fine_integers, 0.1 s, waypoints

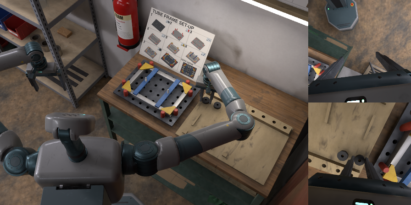R 560 -559 45, 0 0 -100, 36 93 0, 40. L 525 236 237, 0 0 -100, 0 100 0, 128. Base. Camera -451 -288 1510, 57 1 -82, -2 -100 -2
56029,-55880,4476,-5774,-30869,-3,4021,52467,23571,23741,10,-31393,-18,12800,0,0,0

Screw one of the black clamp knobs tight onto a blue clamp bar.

56082,-55655,7400,-5836,-30869,-19,14,52434,23568,23760,9,-31406,0,12800,-31,18,1
